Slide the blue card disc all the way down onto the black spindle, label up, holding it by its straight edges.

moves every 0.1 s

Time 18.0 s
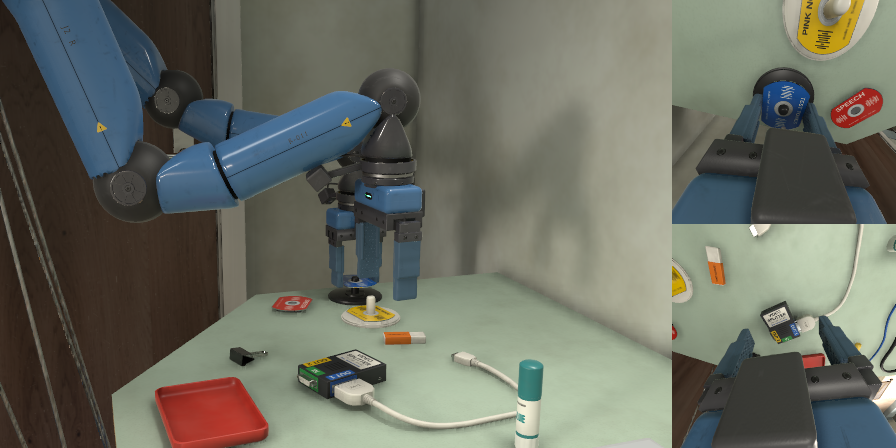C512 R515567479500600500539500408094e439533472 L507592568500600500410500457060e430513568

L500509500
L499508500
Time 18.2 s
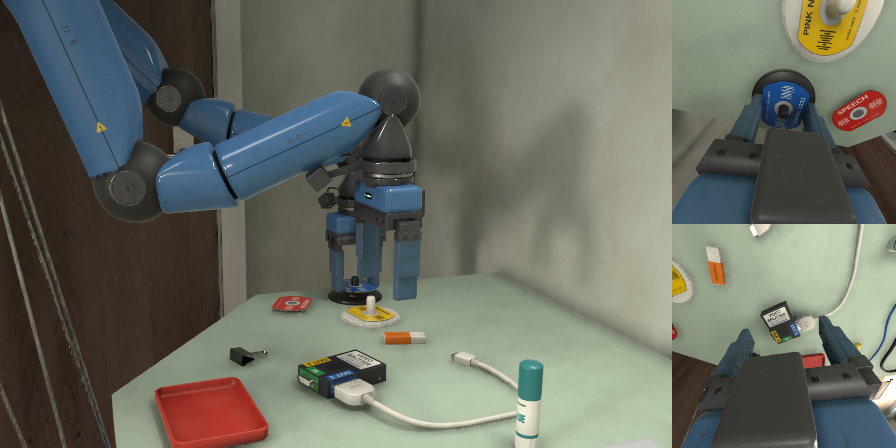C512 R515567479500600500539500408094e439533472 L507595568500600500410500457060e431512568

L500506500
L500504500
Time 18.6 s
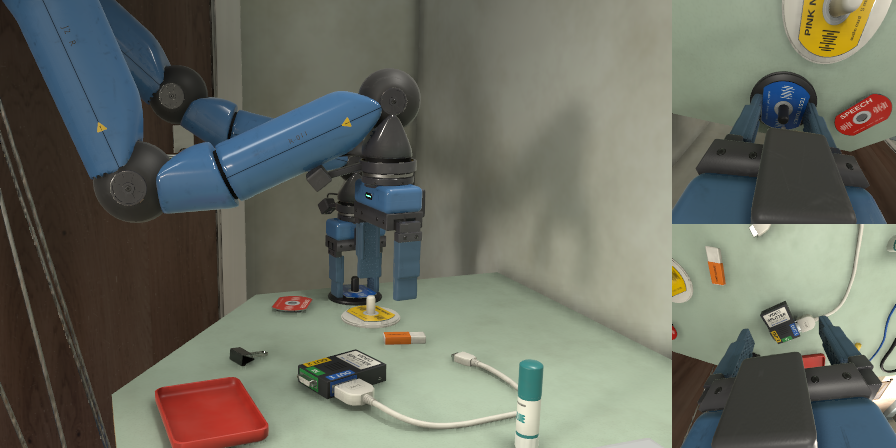C512 R515567479500600500539500408094e439533472 L507597568500600500410500457060e432511568

hold
L500500500500500500520
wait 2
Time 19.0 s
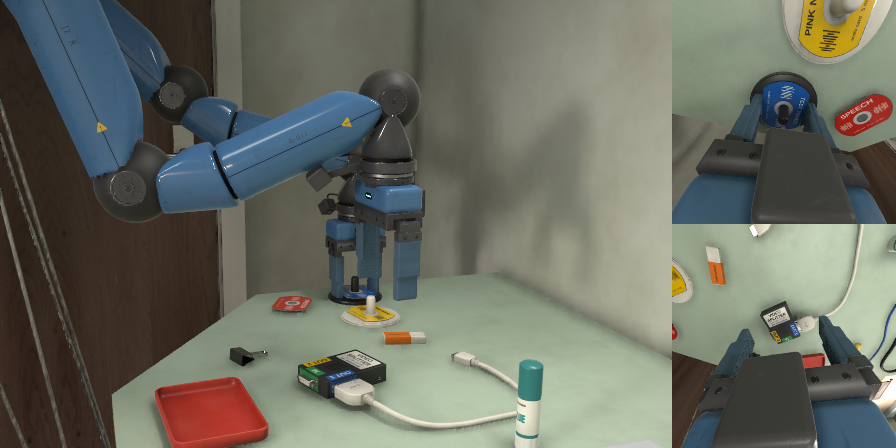C512 R515567479500600500539500408094e439533472 L507597568500600500410500457060e432511568

hold
hold
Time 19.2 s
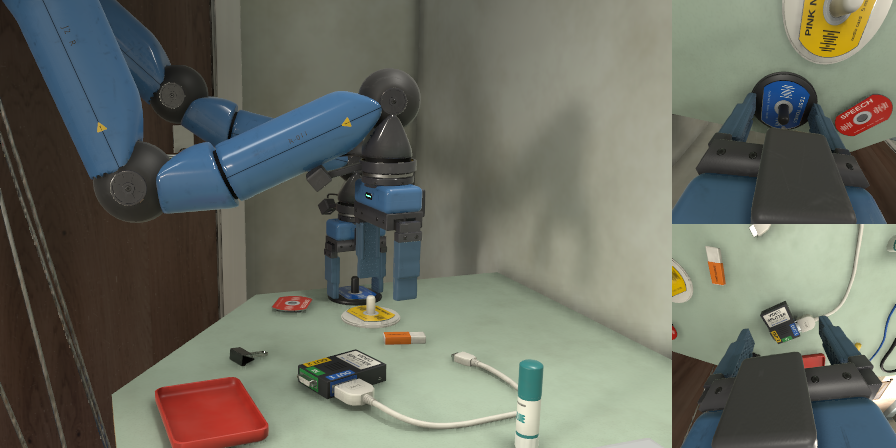C512 R515567479500600500539500408094e439533472 L507597568500600500410500457080e432511568

hold
L500498500
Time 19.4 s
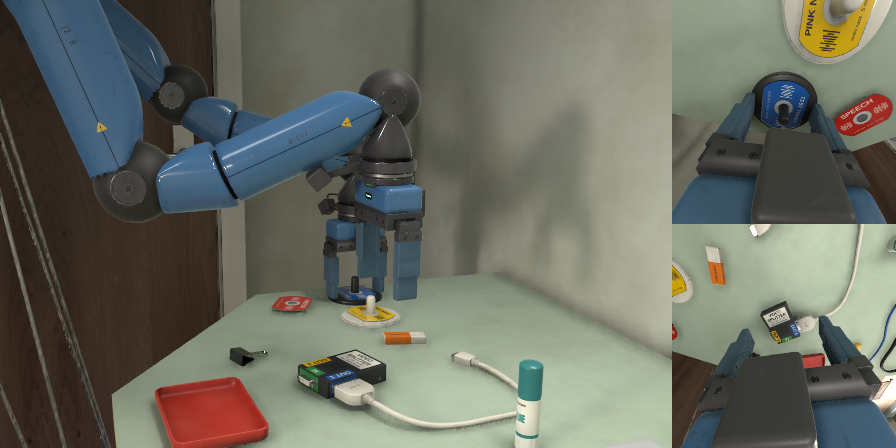C512 R515567479500600500539500408094e439533472 L507597568500600500410500457080e432511568

L500494500
L499488500
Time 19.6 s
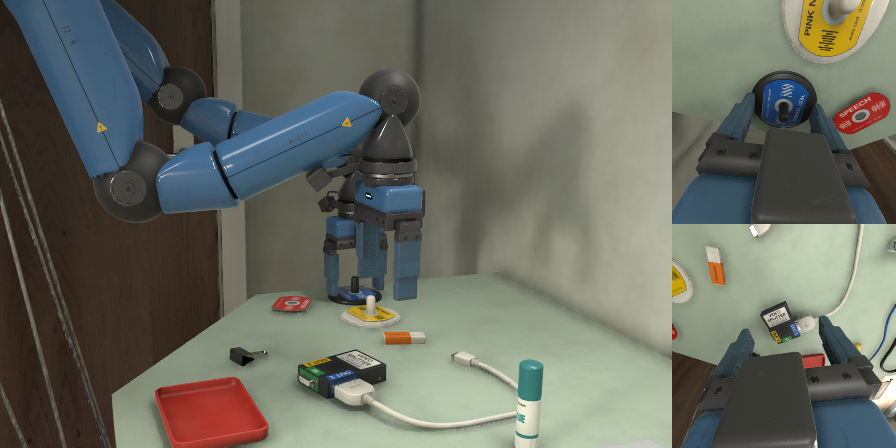C512 R515567479500600500539500408094e439533472 L507595568500600500410500457080e432511568

L500476500
L500466500
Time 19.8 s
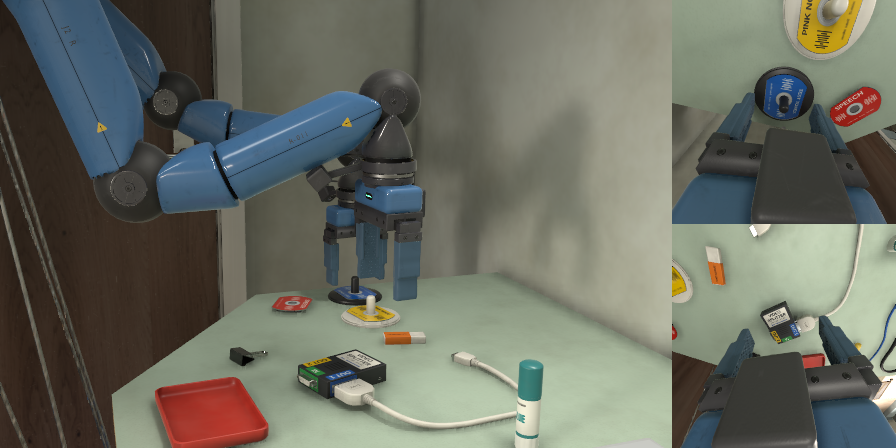C512 R515567479500600500539500408094e439533472 L507589568500600500410500457080e429513568

L499462500
L499464500
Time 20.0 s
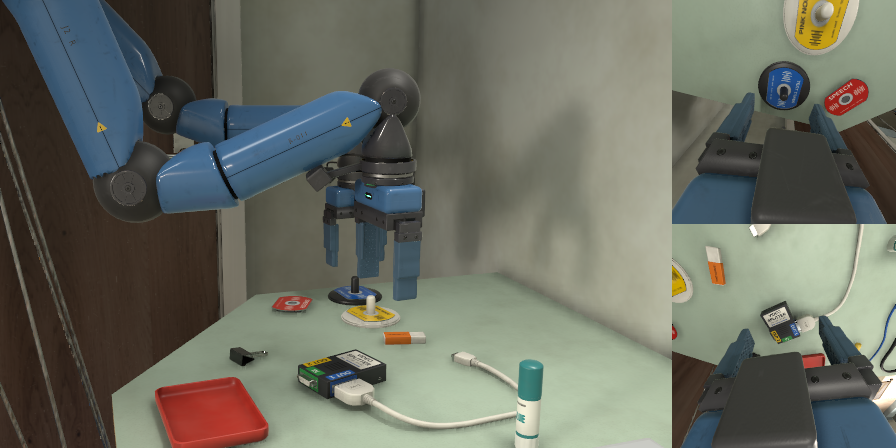C512 R515567479500600500539500408094e439533472 L507581568500600500410500457080e427515568

L500473500
L500484500
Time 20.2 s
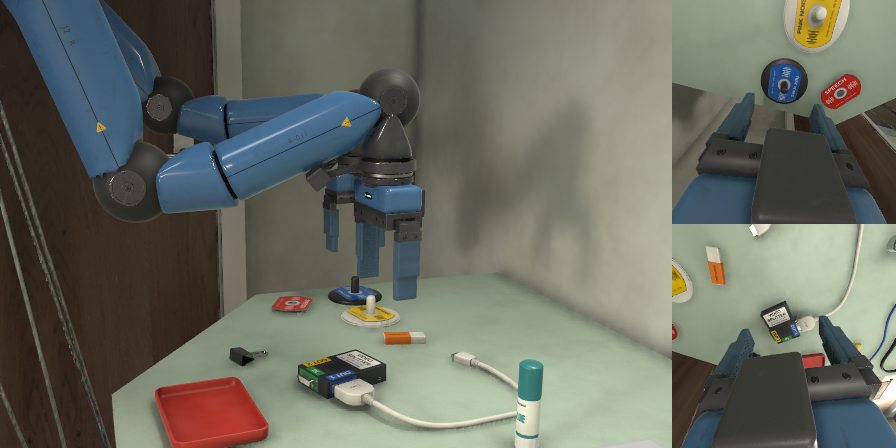C512 R515567479500600500539500408094e439533472 L507576568500600500410500457080e427515568

L500493500
hold
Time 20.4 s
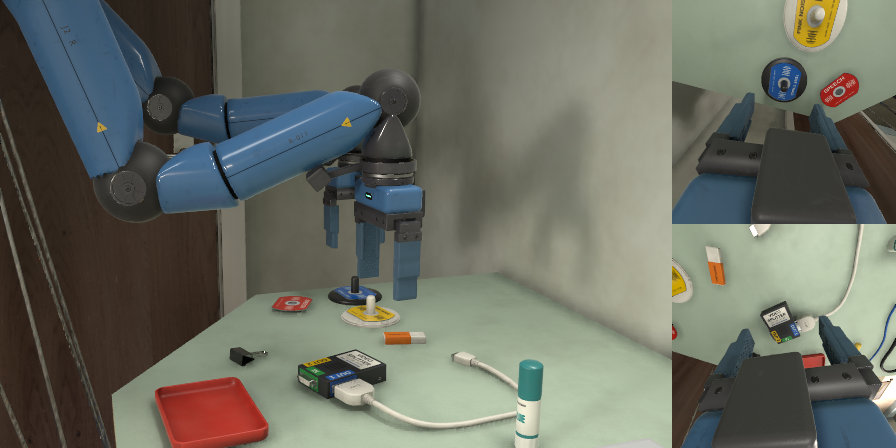C512 R515567479500600500539500408094e439533472 L507575568500600500410500457080e427515568

hold
hold
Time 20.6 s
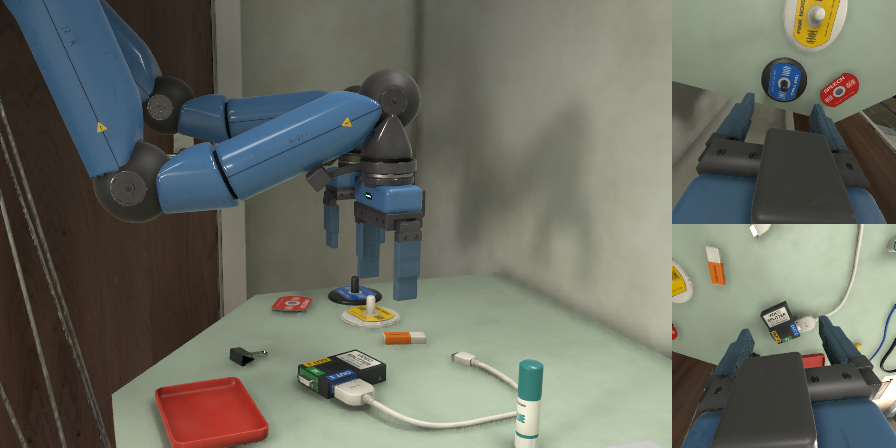C512 R515567479500600500539500408094e439533472 L507575568500600500410500457080e427515568

hold
hold
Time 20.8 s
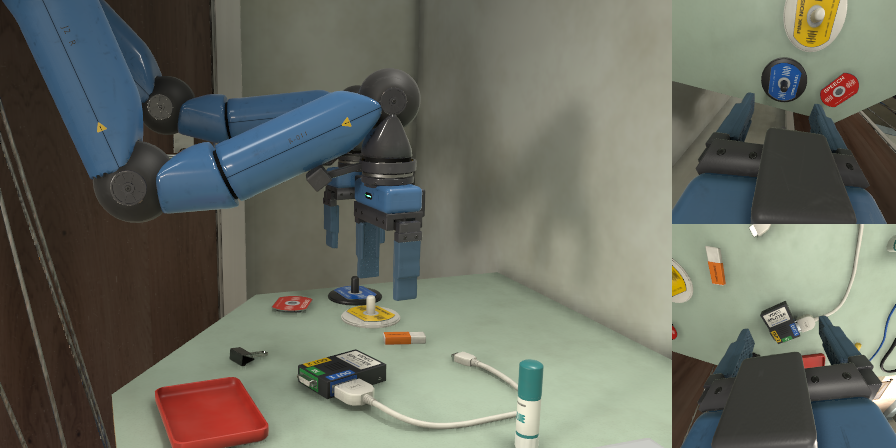C512 R515567479500600500539500408094e439533472 L507575568500600500410500457080e427515568

hold
hold
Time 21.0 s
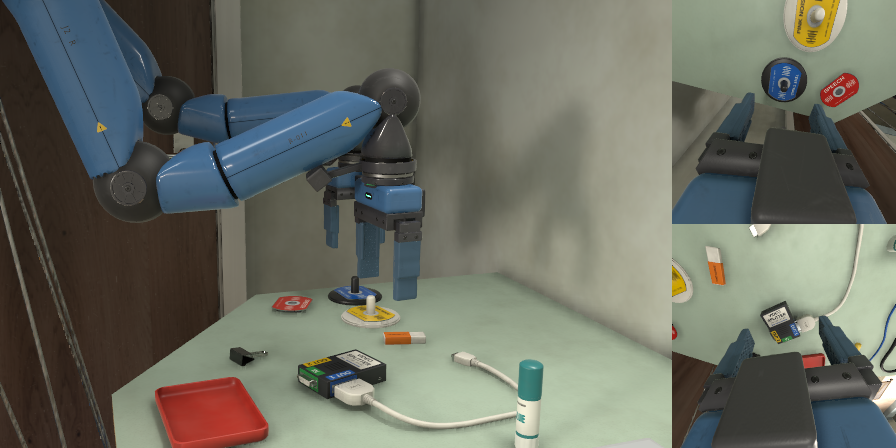C512 R515567479500600500539500408094e439533472 L507575568500600500410500457080e427515568

hold
hold
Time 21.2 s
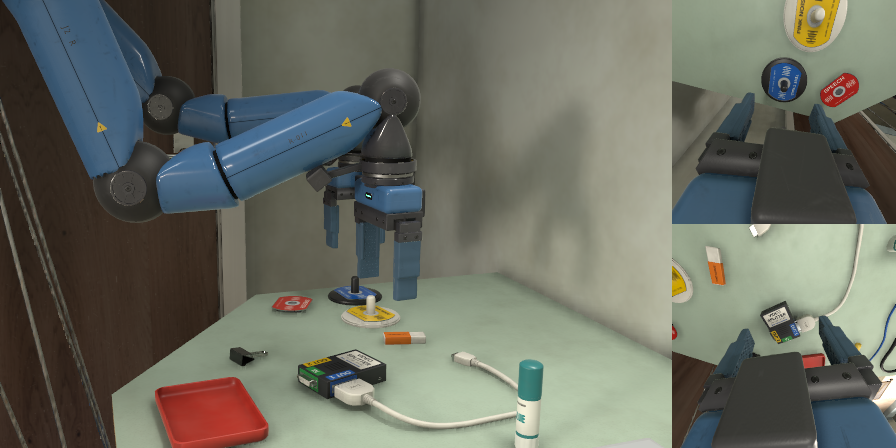C512 R515567479500600500539500408094e439533472 L507575568500600500410500457080e427515569

done
